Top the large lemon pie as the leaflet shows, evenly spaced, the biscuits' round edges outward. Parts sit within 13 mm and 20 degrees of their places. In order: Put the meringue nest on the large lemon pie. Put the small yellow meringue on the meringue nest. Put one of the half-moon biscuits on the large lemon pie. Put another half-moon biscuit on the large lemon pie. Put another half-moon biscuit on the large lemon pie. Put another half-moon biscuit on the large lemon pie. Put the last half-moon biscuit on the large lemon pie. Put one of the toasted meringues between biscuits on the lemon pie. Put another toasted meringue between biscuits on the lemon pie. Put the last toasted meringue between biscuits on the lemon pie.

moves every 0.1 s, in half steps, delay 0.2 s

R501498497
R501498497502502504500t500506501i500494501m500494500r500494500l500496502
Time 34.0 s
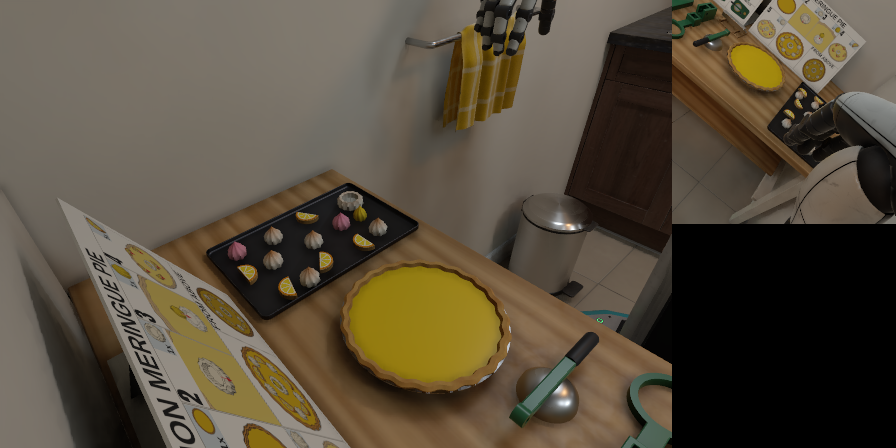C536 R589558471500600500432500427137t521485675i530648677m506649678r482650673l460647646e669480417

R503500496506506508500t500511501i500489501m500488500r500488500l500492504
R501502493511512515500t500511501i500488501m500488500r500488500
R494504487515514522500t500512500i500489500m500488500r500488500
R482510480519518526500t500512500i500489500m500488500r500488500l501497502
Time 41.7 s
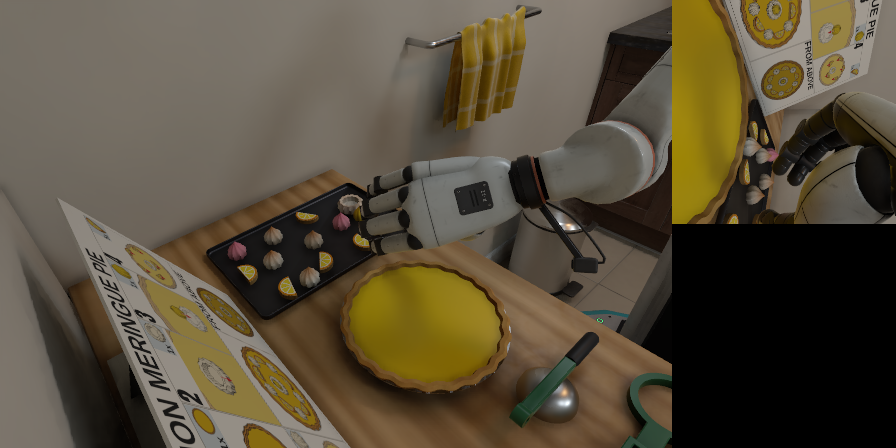C536 R519604377456565563413487453040t522537676i530599677m506599678r482597673l460600655e642489384

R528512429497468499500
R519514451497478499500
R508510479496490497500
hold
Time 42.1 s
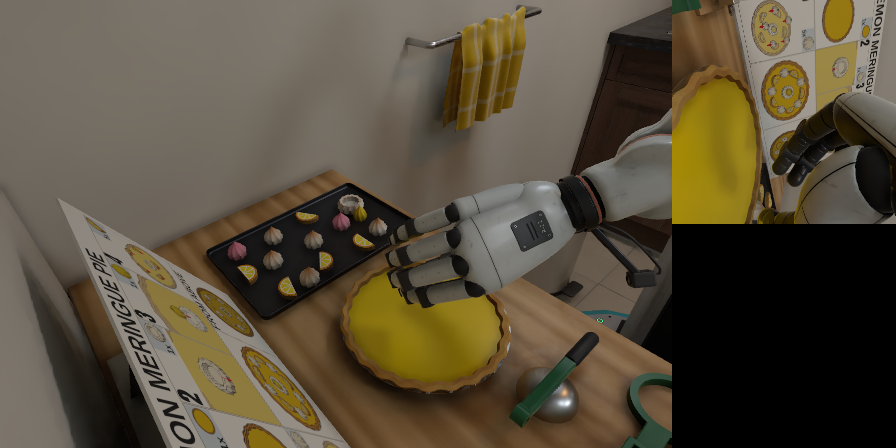C536 R525605357441564549429488430039t522539676i530599677m506598678r482597673l460600655e647487382

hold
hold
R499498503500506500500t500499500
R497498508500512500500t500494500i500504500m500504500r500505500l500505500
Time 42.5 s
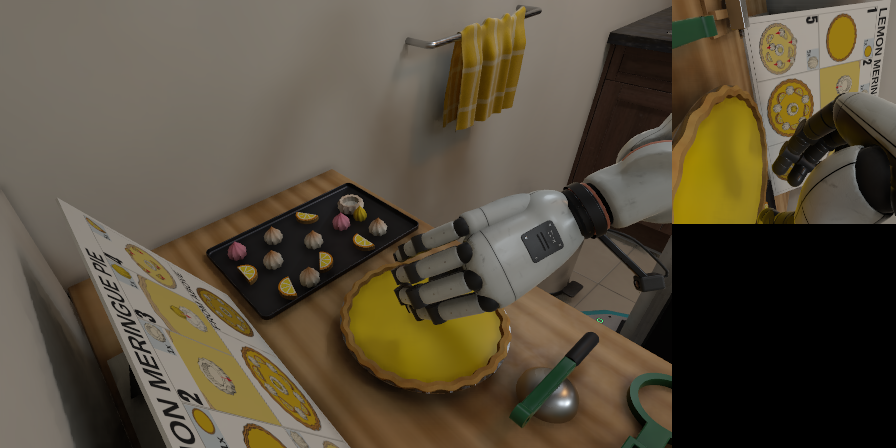C536 R526607354440566545432488428039t522539676i530599677m506598678r482597673l460600655e647487382

R491498527500522500500t500488500i500509500m500510500r500511500l500511500
R481496553500530500500t500486500i500510500m500511500r500513500l500513500
R472496580500532500500m500508500
R464494601500532500500
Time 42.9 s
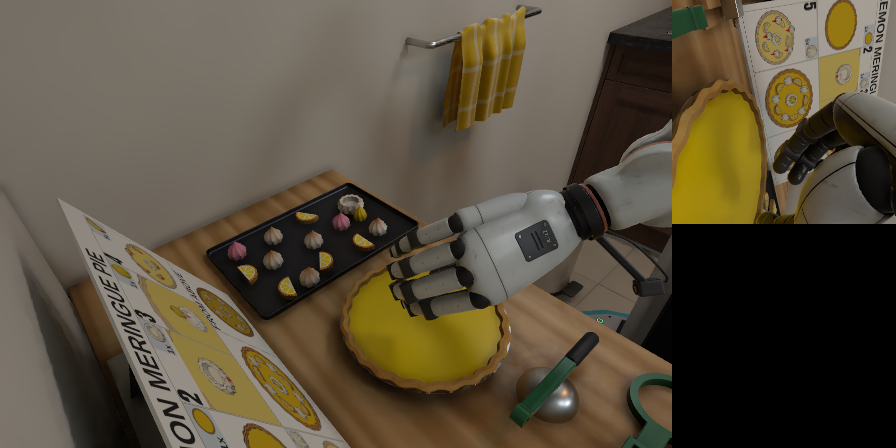C536 R525607356444566551426487434049t522533676i530603678m506602678r482603673l460605655e646488381

R462494611501530502500
R462494611503528501500
R461496614503528501500
R462496611501526502500
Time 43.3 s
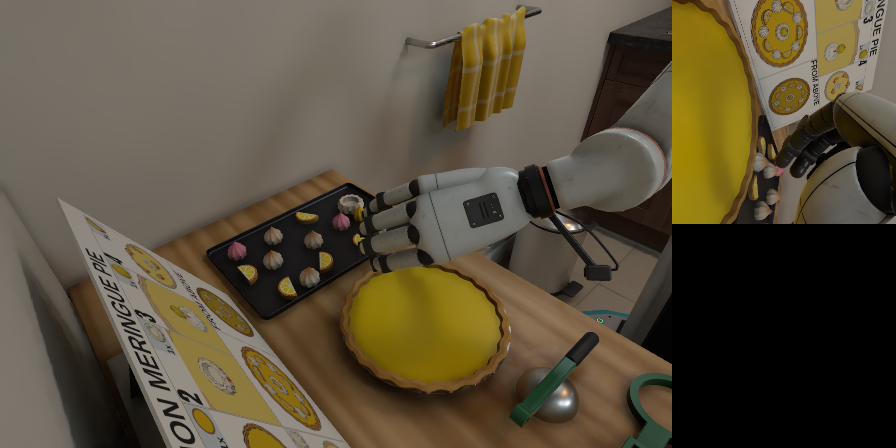C536 R519606377458566562412487453066t522523676i530610678m506610678r482611673l460614655e641490383

R462500616501526502500
R463500613503526501500
R462504611503530501500
R463508608501530502500
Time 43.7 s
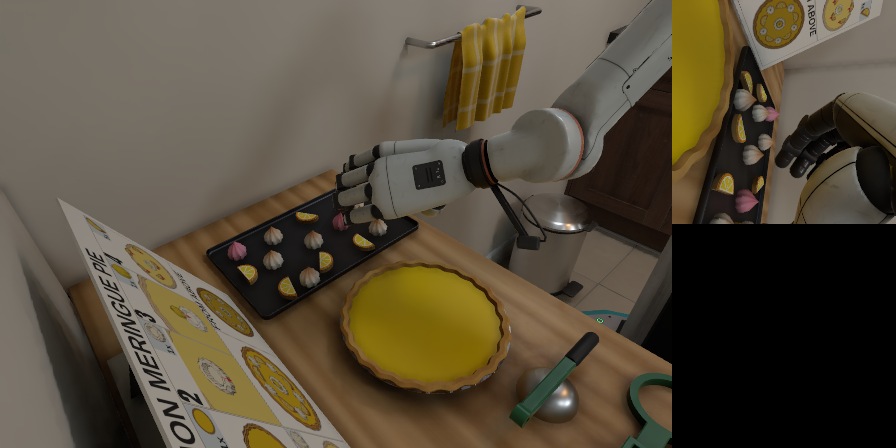C536 R511606402471566569405488472066t522523676i530610678m506610678r482611673l460614655e634493388

R466514596501532502500
R471516578501532502500
R480518547503526501500
R491516522504520503500
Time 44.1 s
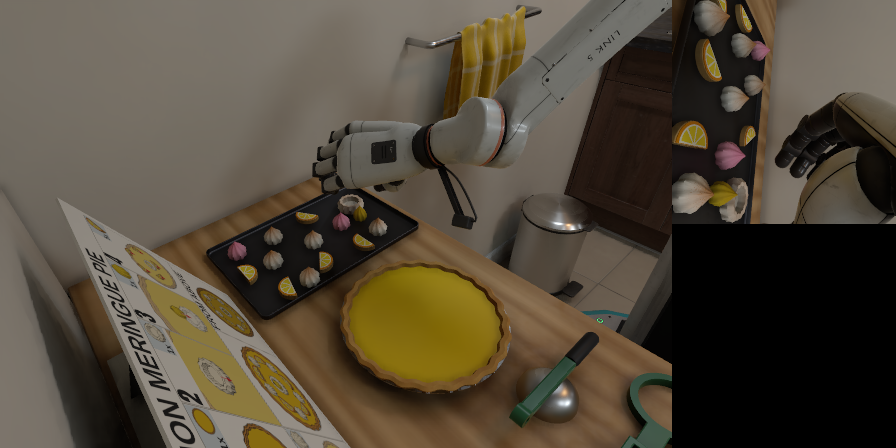C536 R504609425488567574401488495066t522523676i530610678m506610678r482611673l460614655e624499393

R499508507504510503500
hold
hold
hold
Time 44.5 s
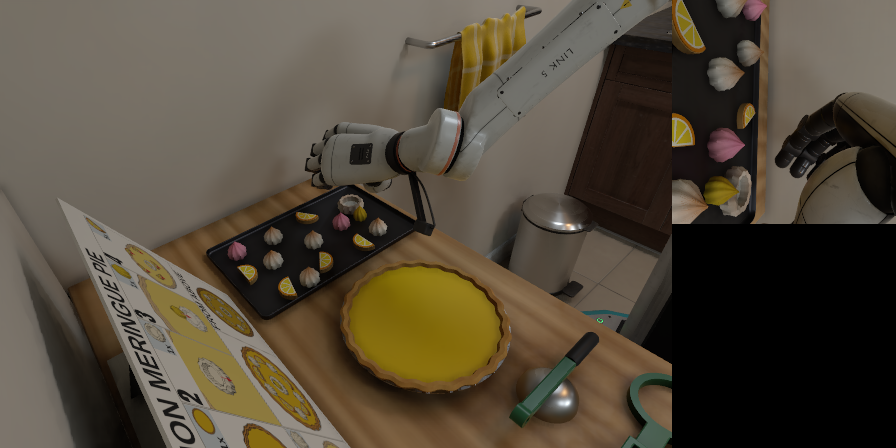C536 R502612432500566575401488510066t522523676i530610678m506610678r482611673l460614655e617506393

R501514497
R501530497
R504538498
R504536498t500502500i500498500m500497500r500497500l501498500
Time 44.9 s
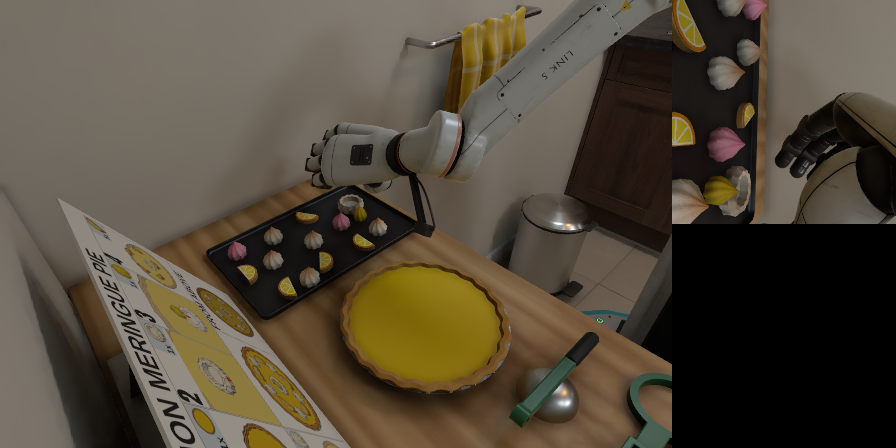C536 R502613432499565576401488510066t522523676i530610678m506610678r482611673l460614655e617507393

R504530498t500503500i500500501m500499500l501497500
R502522499t500503500r500495500l500494500
R502512499t500504500i500496500m500496500r500496500l500497500
R502506499t501509501i500490500m500490500r500492500l500493500
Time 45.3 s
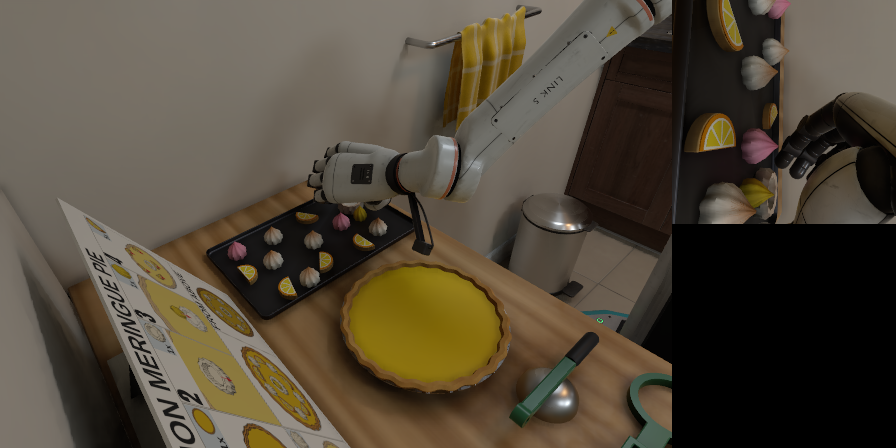C536 R502622431500565576401488510063t522525676i530609678m506609678r482609673l461612655e613511392

Rt502511501i500487500m500488500r500495500l500491500
Rt503503500i500499500m500500499r500496500l500495500
Rt504503499i500499499m500501499r500495500l500495500
Rt504504499i500497499m500499500r500495500
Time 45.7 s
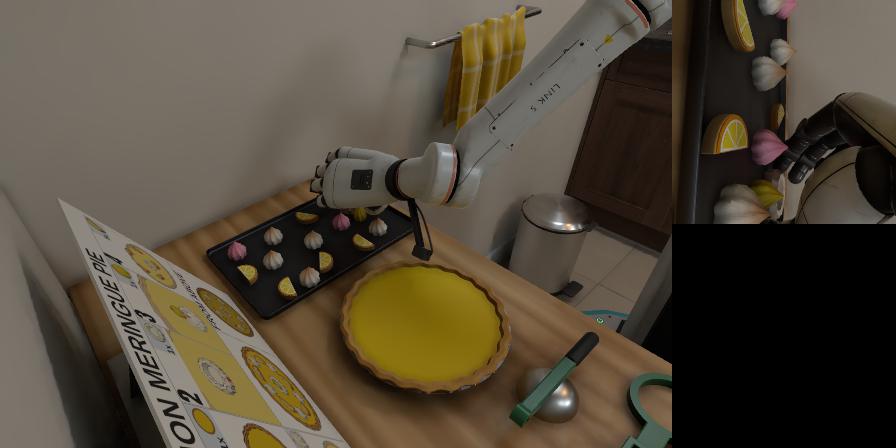C536 R502623431500565576401488510047t518532677i530601678m506600678r482601673l461604655e612512392

Rm500497501r500497500l500499500
Ri500497500r500497500l500497500
hold
R503496501
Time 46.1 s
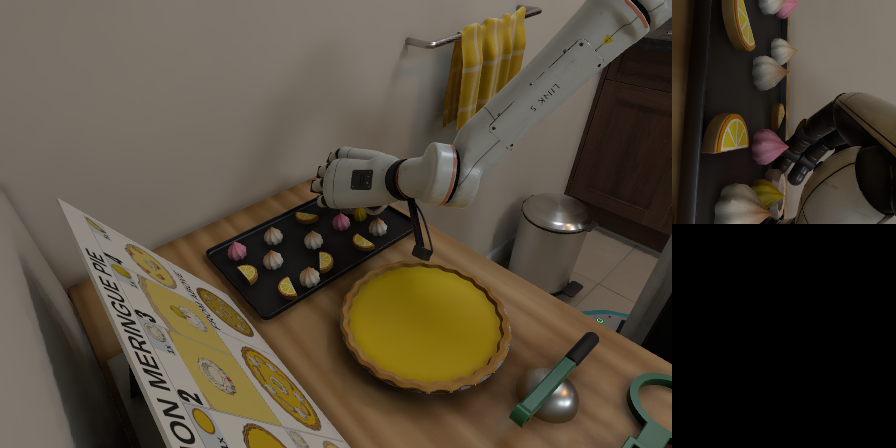C536 R502623431500565576401488510046t518532676i530600678m506599678r482596673l461599655e612512392

R503492501
R503486501
R504478498
R507462488500496500500t500504500
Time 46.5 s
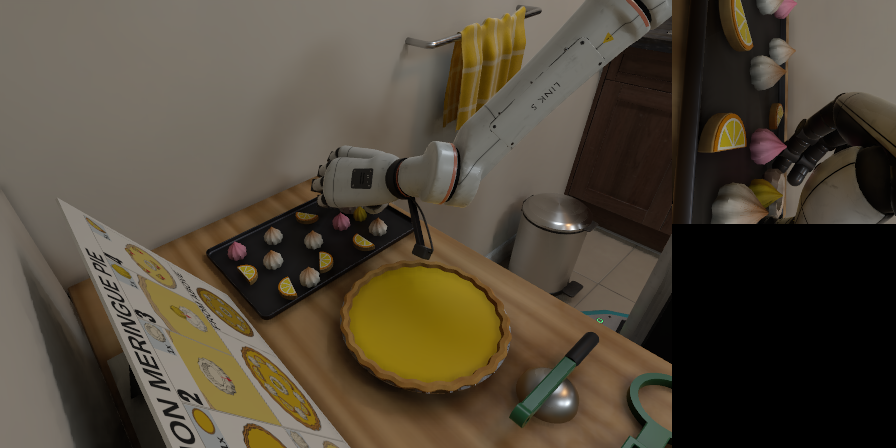C536 R502623431499565576401488510046t520532676i530600678m506599678r482594673l461597655e613511392

R513450472500490500500
R523446445499482503500
R533452425500476500500
R539460410500470500500
